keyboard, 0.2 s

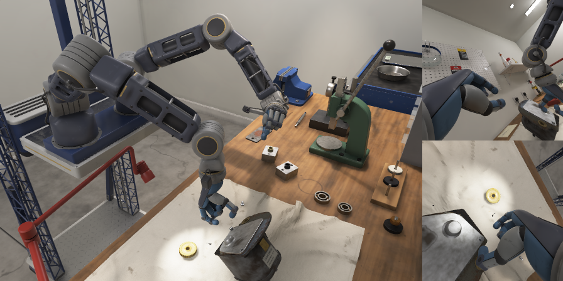R 29 609 585, 61 70 -37, -66 71 26, 29, tips 13 10 92, 13 66 92, 6 37 62, -8 33 56. L 144 471 773, -34 41 -84, -15 86 48, 6, tips 13 -26 104, 13 -53 105, 5 -36 62, -8 -34 55. Camera 704, -1 54 84, 100 1 0

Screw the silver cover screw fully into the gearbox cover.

R> k5 q5 j3 x14 thumb 1 6 1 index 2 -8 1
